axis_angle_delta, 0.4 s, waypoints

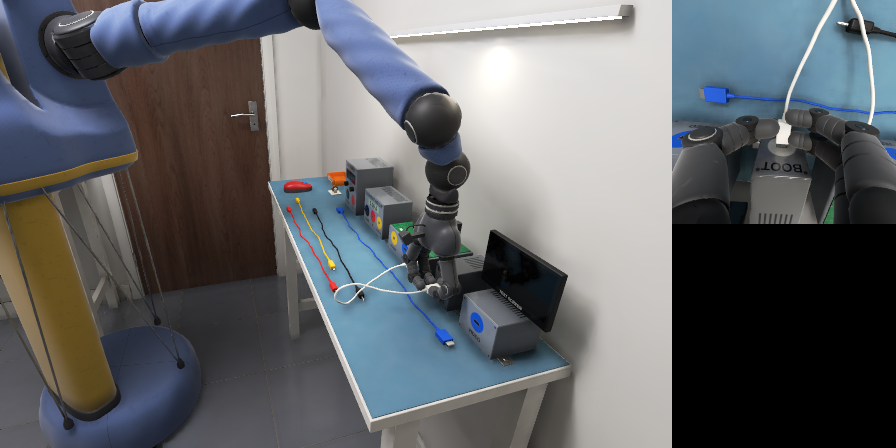R 181 -1107 40, 1 2 -100, 61 79 2, 7, tips 0 -17 158, 15 10 159, -15 15 160. Base. Camera -470 -1287 491, 77 48 -42, 53 -85 0

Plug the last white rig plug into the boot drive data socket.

position: 1.0 -0.8 0.0; rotation: -0.82 -0.55 0.15 0.3; gripper: 0.0; thumb: 0.0 2.3 -1.5; index: 0.0 -1.7 -1.0; middle: 0.0 -2.1 -1.2
base: 0.0 0.0 0.0
